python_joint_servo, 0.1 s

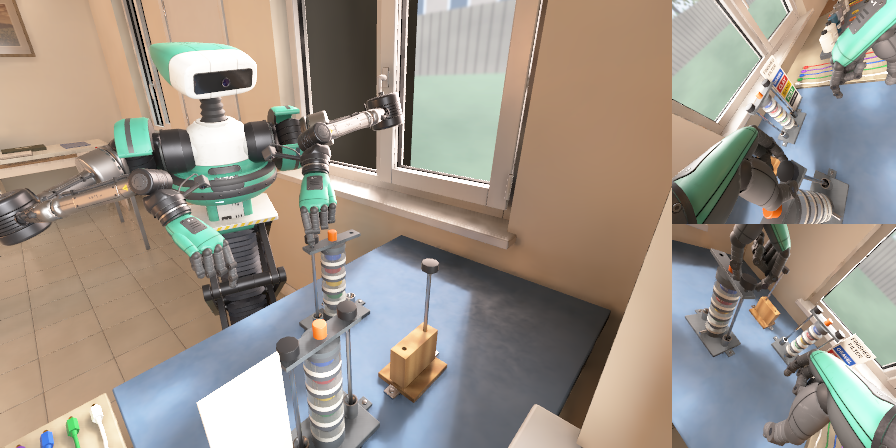R joints 75 53 -65 125 65 -70 29, 453 -74 214, 1 0 -100, 76 64 1, 49, tips 15 3 124, 15 90 125, 6 44 75, -10 40 66, -22 39 59. L joints 127 63 -113 130 76 -60 53, 449 136 255, -2 -1 -100, -94 34 1, 14, tips 15 -26 124, 15 -67 125, 7 -43 66, -9 -40 58, -21 -40 53. Torso joints 245. Base. Camera 1095 -56 583, -85 33 -41, 38 92 -5
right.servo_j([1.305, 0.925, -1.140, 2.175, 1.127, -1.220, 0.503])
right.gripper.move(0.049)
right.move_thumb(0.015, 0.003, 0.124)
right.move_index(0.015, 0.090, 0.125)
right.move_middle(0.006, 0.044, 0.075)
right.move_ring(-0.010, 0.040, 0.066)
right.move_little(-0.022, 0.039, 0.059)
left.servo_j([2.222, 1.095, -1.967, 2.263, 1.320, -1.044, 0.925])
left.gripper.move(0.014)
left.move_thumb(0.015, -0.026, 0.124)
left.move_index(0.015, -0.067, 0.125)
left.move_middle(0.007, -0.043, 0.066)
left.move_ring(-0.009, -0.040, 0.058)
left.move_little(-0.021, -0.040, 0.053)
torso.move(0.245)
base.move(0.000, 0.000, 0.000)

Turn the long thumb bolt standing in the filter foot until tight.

right.servo_j([1.307, 0.924, -1.139, 2.175, 1.128, -1.222, 0.504])
right.move_ring(-0.010, 0.040, 0.065)
right.move_little(-0.021, 0.039, 0.059)
left.servo_j([2.173, 1.162, -1.937, 2.168, 1.627, -0.891, 0.264])
left.gripper.move(0.000)
left.move_thumb(0.017, -0.043, 0.120)
left.move_index(0.018, -0.051, 0.121)
left.move_middle(0.007, -0.043, 0.065)
left.move_ring(-0.010, -0.040, 0.058)
left.move_little(-0.021, -0.040, 0.052)
